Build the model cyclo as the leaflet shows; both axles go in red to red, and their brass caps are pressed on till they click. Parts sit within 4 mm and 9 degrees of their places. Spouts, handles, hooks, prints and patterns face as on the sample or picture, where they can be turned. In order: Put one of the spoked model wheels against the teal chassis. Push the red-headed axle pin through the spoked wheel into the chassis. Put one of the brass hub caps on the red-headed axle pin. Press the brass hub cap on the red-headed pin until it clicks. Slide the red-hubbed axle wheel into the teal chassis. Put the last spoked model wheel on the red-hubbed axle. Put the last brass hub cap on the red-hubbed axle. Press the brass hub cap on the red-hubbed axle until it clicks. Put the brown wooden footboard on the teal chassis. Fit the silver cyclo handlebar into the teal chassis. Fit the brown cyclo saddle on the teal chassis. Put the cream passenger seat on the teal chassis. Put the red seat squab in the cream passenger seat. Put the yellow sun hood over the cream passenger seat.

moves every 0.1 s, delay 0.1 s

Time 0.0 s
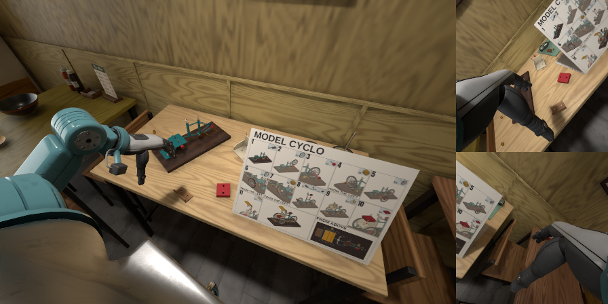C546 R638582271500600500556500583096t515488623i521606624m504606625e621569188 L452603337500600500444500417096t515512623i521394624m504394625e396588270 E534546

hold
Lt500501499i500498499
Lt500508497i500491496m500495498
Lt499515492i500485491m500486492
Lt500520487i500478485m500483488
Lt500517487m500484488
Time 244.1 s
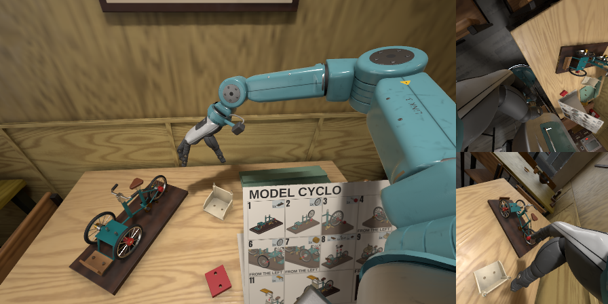C539 R484591355507600500400507502096t515490624i524604625m506604626e571526334 L378585243595500532500400500009t515470624i515436626m506457574e381547175 E464539

R504504497501518501500e510500497
R506509498501519501500e511509499
R510519500501519502500
R513529502501518502500
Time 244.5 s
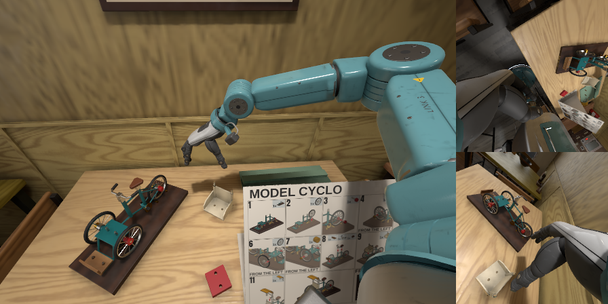C539 R486593354506600500404506529096t515490624i524604625m506604626e575526333 L378585243595500532500400500009t515470624i515436626m506457574e381547174 E464539

R516541503501513502500e513524499
R516546506501509503500
R516547507500505503500
R514543507500502502500
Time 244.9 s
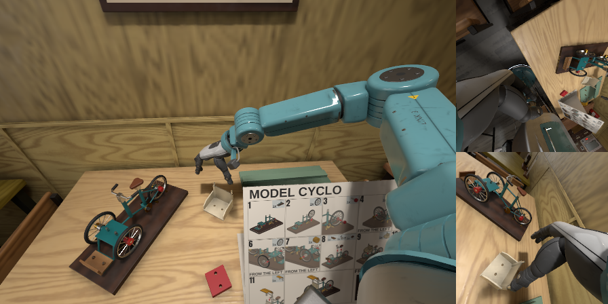C539 R492608355503600501412502548096t515490624i524604625m506604626e580535332 L378585243595500532500400500009t515470624i515436626m506457574e381547174 E464539

R510534505500501501500
R506523503500501501500
R503511502
hold
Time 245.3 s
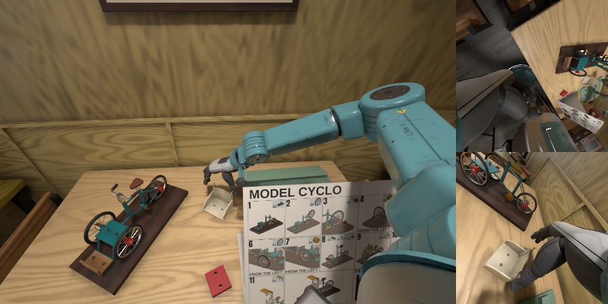C539 R496623357500600500413500550096t515490624i524604625m506604626e581542332 L378585243595500532500400500009t515470624i515436626m506457574e381547174 E464539

hold
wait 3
R499499500
hold
hold
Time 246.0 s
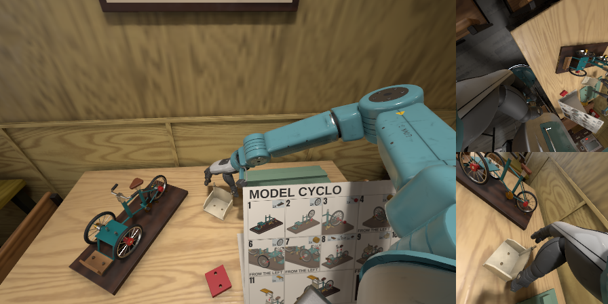C539 R496624358500600500414500550096t515490624i524604625m506604626e581542332 L378585243595500532500400500009t515470624i515436626m506457574e381547175 E464539

hold
R500507500
R500514500
R500520500
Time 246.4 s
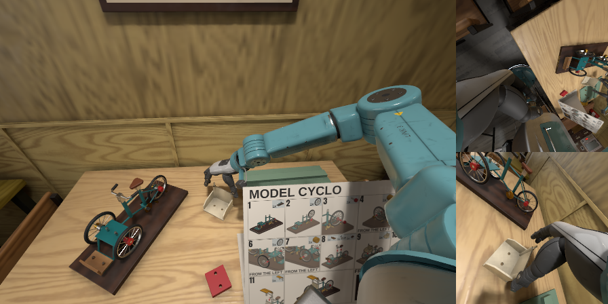C539 R496626358500600500413500550096t515490624i524604625m506604626e580542333 L378585243595500532500400500009t515470624i515436626m506457574e381547175 E464539

R500522500
R500520499
R500515499e494505502
R500508500
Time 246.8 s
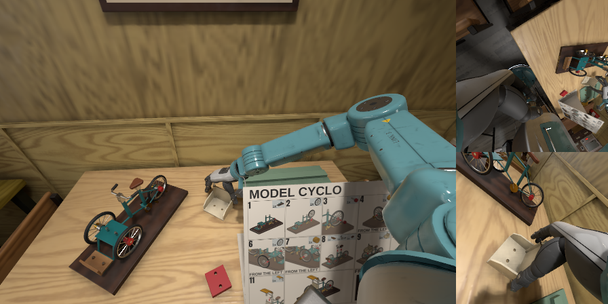C539 R496634357500600500413500550096t515490624i524604625m506604626e578547333 L378585243595500532500400500009t515470624i515436626m506457574e381547174 E464539

hold
hold
Rt500505501i500497501m500498500
Rt500510501i500491501m500493500
Rt500513500i500488500m500489499
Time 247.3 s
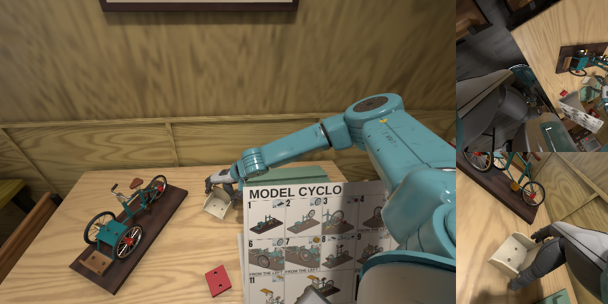C539 R496635358500600500413500550096t515492624i524602625m506603626e577547334 L378585243595500532500400500009t515470624i515436626m506457574e381547174 E464539

Ri500490500m500489500
Rt500499500i500503500m500501500
Rt500506502i499501501m500501501
Rt500513502i499496501m500497500
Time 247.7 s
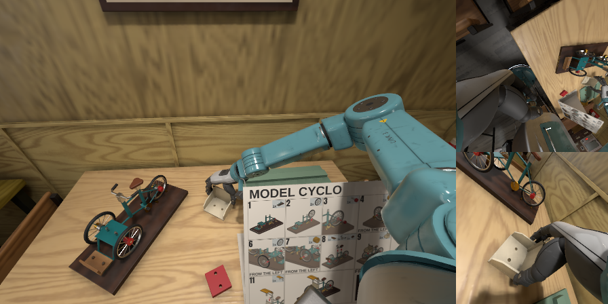C539 R496635358500600500413500550084t515498624i524597626m506597626e577547334 L378585243595500532500400500009t515470624i515436626m506457574e381547174 E464539

Rt500517501i499493501m500492500
R500499500i500493501
R500493500i500492501m500491500
R500487500t501514500i499491501
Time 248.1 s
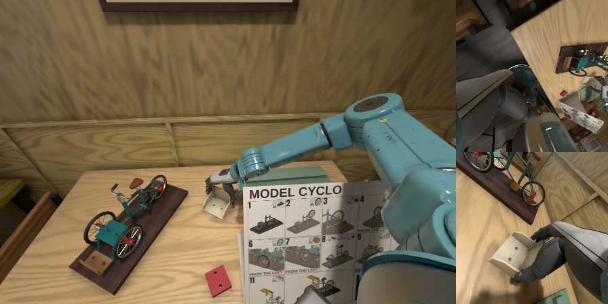C539 R496635357500600500413500550080t515502625i524597626m506597626e577547333 L378585243595500532500400500009t515470624i515436626m506457574e381547174 E464539

R500481500
R500479500t501515501i499492501
R500481500
R500485500
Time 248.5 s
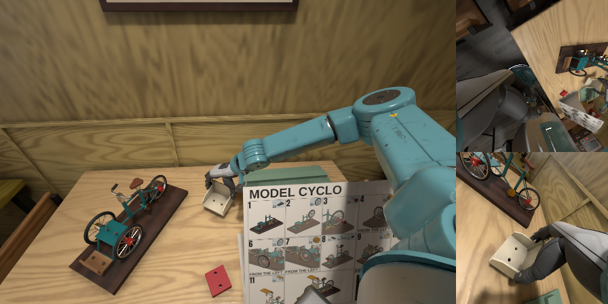C539 R496627358500600500413500550080t515501625i524596626m506596626e579543333 L378585243595500532500400500009t515470624i515436626m506457574e381547174 E464539

R500491500
hold
hold
hold
R495492498
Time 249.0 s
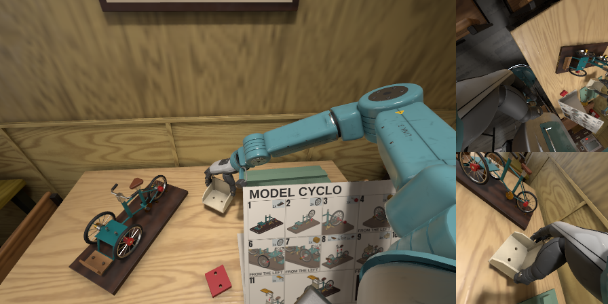C539 R496624358500600500414500550080t515501625i524596626m506596626e580542332 L378585243595500532500400500009t515470624i515436626m506457574e381547174 E464539

R490483496500499501500
R481472493
R475465489501498502500
R469462484501497502500e486483504
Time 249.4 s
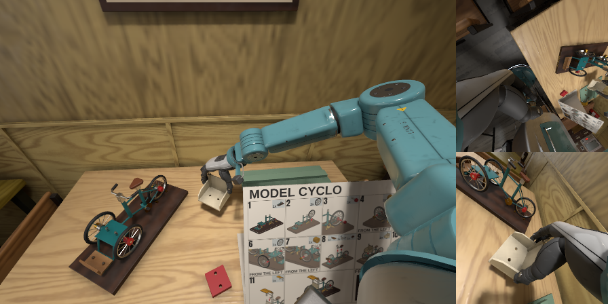C539 R492617356499600500413499549080t515501625i524596626m506596626e579539333 L378585243595500532500400500009t515470624i515436626m506457574e381547174 E464539

R467464481501498502500e480482505
R464467478500498502500e475484506
R462471476500498502500e471485506
R460473475500497501500e467486505
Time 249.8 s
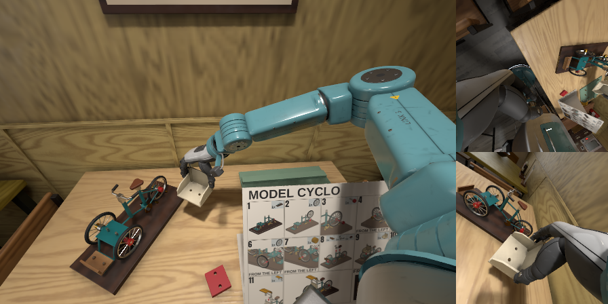C538 R478603349496600502412496546080t515501625i524596626m506596626e571533335 L378586244595500531500400500009t515470624i515436626m506457574e381547175 E464539

R459475474e463488504
R459480472500498501500e459489502
R457484472500498501500e458490500
R455486472500498501500e455490497
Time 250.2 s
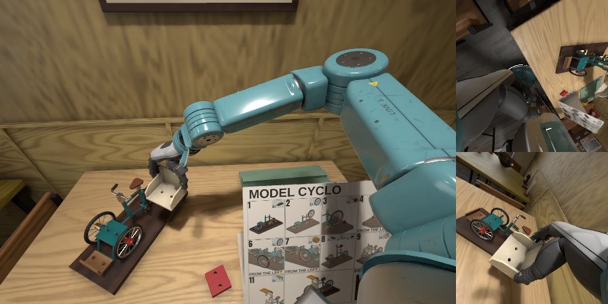C538 R461592337495600501410495544080t515501625i524596626m506596626e555527337 L378585243595500532500400500009t515470624i515436626m506457574e381547175 E464539

R455491472500498501500e452494494
R454498474500497501500e452500492
R454506476499497500500e450505489
R456519482499498499500
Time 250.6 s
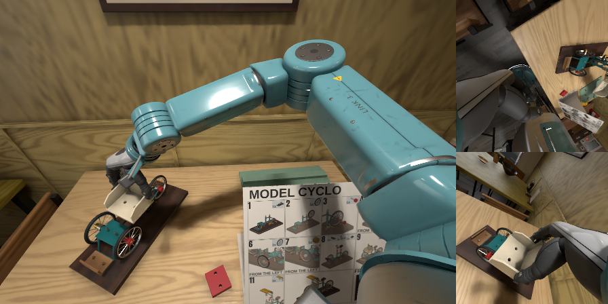C538 R441589326494600501409494541080t515501625i524596626m506596626e535525335 L378585243595500531500400500009t515470624i515436626m506457574e381547175 E464539

R460528490499498499500
R471537501498499498500
R481539510498499498500
R491532512499499498500
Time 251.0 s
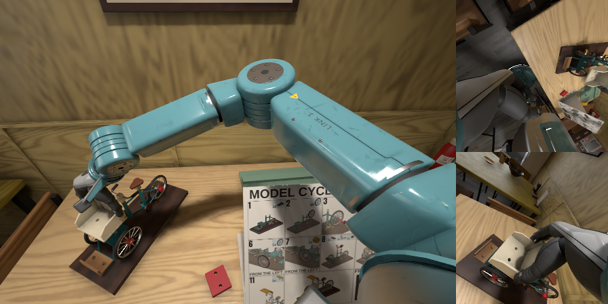C538 R425599321497600499408498538080t515501625i524596626m506596626e518532330 L378585243595500532500400500009t515470624i515436626m506457574e381547175 E464539

R496522509e493511497
R499511505500500500500
hold
hold
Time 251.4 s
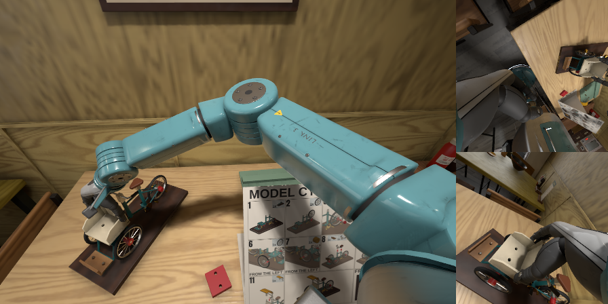C539 R422609324500600497407501537080t515501625i524596626m506596626e514538328 L378585243595500532500400500009t515470624i515436626m506457574e381547174 E464539

hold
R501503500501501500500
R502506500501502499500
R502507500501501499500
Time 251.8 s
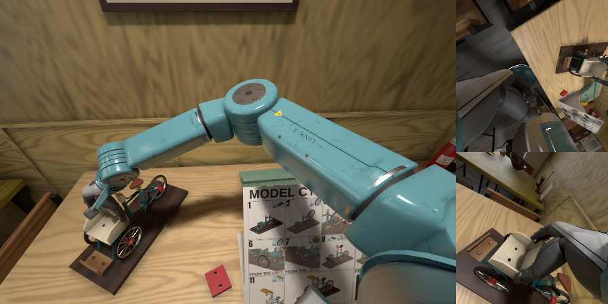C539 R423610324499600498408500538080t515501625i524596626m506596626e514539328 L378585243595500532500400500009t515470624i515436626m506457574e381547174 E464539

R501505500
R500505500
R500504500
hold
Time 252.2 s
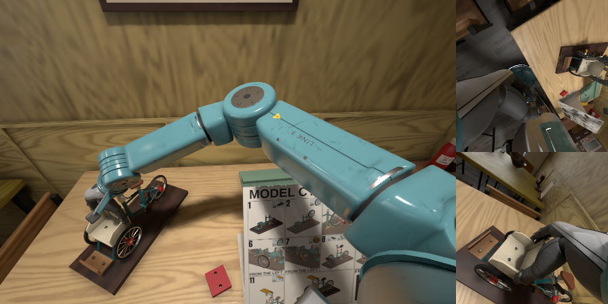C539 R423613324500600499408501539080t515501625i524596626m506596626e514540328 L378585243595500532500400500009t515470624i515436626m506457574e381547174 E464539

R500501500
hold
hold
R500502500
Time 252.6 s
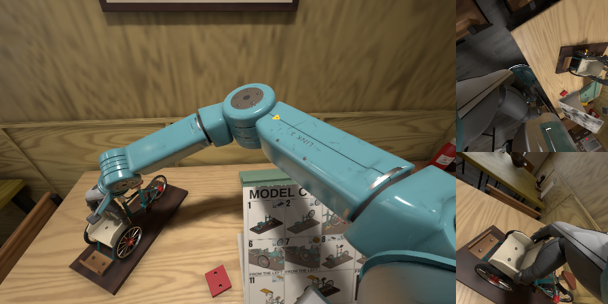C539 R423613324500600499408501539080t515501625i524596626m506596626e513541328 L378585243595500532500400500009t515470624i515436626m506457574e381547174 E464539

R500506500501500500500
R500507500
R500506500501501499500
R500503499
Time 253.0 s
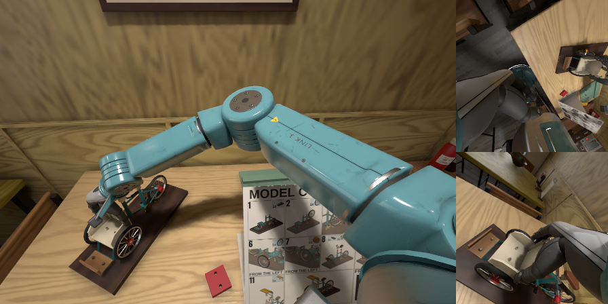C539 R423615324500600500408500539080t515501625i524596626m506596626e513542328 L378585243595500532500400500009t515470624i515436626m506457574e381547175 E464539

R500502499
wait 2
R500501500t501512501i500494501m500494500
R499500501t500504500i500498500m500498500
Rt500499500i500501500m500501500
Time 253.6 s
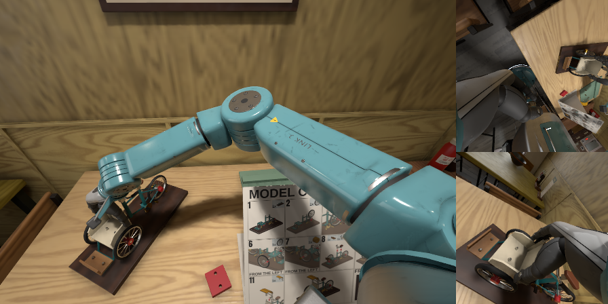C539 R423615324500600500408500540080t515501625i524596626m506596626e513542327 L378585243595500532500400500009t515470624i515436626m506457574e381547175 E464539

Rt500499500i500502500m500502500
Rt500499500i500503500m500502500
Rt500498500m500503500
Rt500497500i500503500m500503500
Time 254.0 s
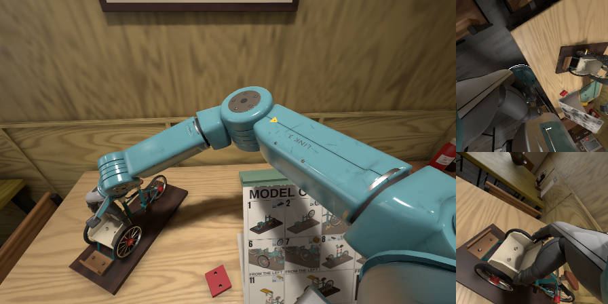C539 R423615324501600500408501540084t515498625i524598626m506597626e512542327 L378585243595500532500400500009t515470624i515436626m506457574e381547175 E464539

hold
hold
hold
R500499500
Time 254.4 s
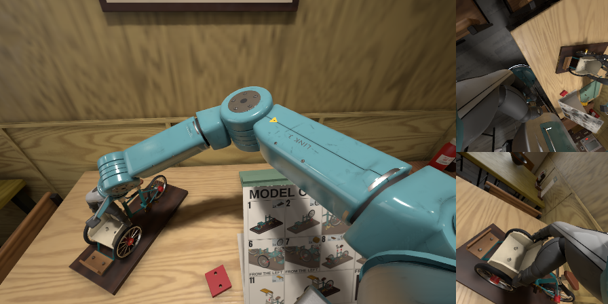C539 R423615324501600500408501540090t515495625i524601626m506600626e512542327 L378585243595500532500400500009t515470624i515436626m506457574e381547175 E464539

R499496499
R497493497
R495489494t500499500m500502500
R492485490t500498500
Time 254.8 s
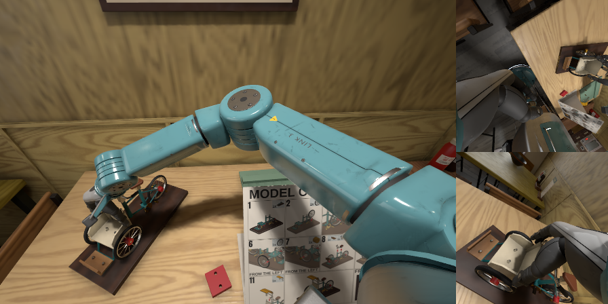C539 R422613323501600500408501540090t515495625i524601626m506600626e512541327 L378585243595500532500400500009t515470624i515436626m506457574e381547174 E464539

R491482488t500497500
R491483489e492488494
R493486492
R495492494
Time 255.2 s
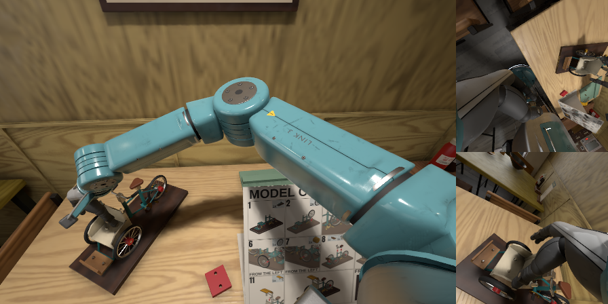C539 R418606319501600500408501540094t515493624i524601626m506602626e509537325 L378585243595500532500400500009t515470624i515436626m506457574e381547175 E464539

R498497498t500499500
hold
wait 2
Lt500504501i500494501m500500504
Lt500517503i501481502m499495523
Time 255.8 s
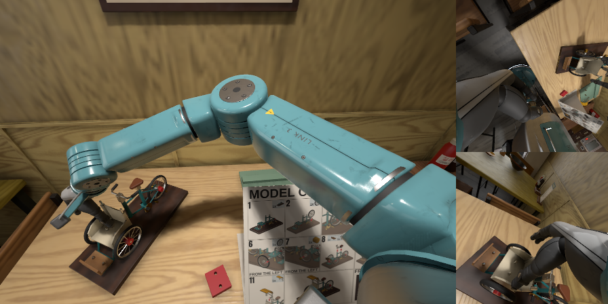C539 R417605318501600500408501540095t515492624i524601626m506602626e508536324 L378585243595500532500400500009t515470624i515436626m506457574e381547175 E464539

Lt500531501i504469501m499472544
Lt501534498i506468498m500448544
Lt500527496i504478496m501448528
Li505487497m501463509
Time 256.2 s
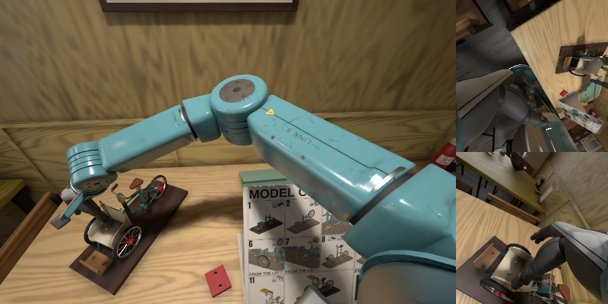C539 R417605318501600500408501540095t515492624i524601626m506602626e508536324 L378585243595500532500400500061t515497626i519407627m505434617e381547175 E464539

Lm501481500
Lm501491499
hold
hold
